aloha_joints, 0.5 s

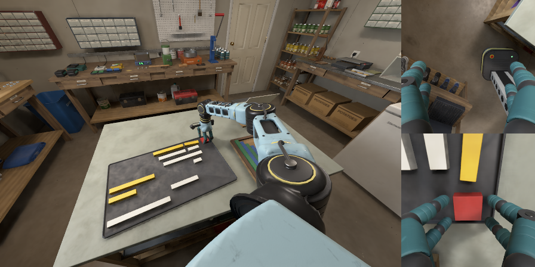R joints 71 64 -88 59 91 -73 19, 497 -521 36, 0 0 -100, 92 -40 0, 50, tips 19 -33 131, 19 34 131, -19 33 131, -19 -33 131. L joints 71 82 -46 108 -84 114 -64, 393 411 303, 0 0 -100, 0 -100 0, 112, tips 19 66 131, 19 -66 131, -19 -66 131, -19 66 131. Torso joints 728. Base. Head -47 42. Camera 110 -62 615, 50 -55 -67, -73 -68 0
[1.242, 1.438, -0.810, 1.881, -1.474, 1.997, -1.123, 1.00, 0.019, 0.066, 0.131, 0.019, -0.066, 0.131, -0.019, -0.066, 0.131, -0.019, 0.066, 0.131, 1.238, 1.110, -1.540, 1.032, 1.583, -1.266, 0.329, 0.45, 0.019, -0.033, 0.131, 0.019, 0.034, 0.131, -0.019, 0.033, 0.131, -0.019, -0.033, 0.131, 0.728, 0.000, 0.000, 0.000, -0.825, 0.733]

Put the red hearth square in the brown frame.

[1.242, 1.438, -0.810, 1.881, -1.474, 1.997, -1.123, 1.00, 0.019, 0.066, 0.131, 0.019, -0.066, 0.131, -0.019, -0.066, 0.131, -0.019, 0.066, 0.131, 1.217, 1.097, -1.540, 1.014, 1.585, -1.244, 0.324, 0.44, 0.019, -0.031, 0.131, 0.019, 0.031, 0.131, -0.019, 0.031, 0.131, -0.019, -0.031, 0.131, 0.728, 0.000, 0.000, 0.000, -0.824, 0.733]
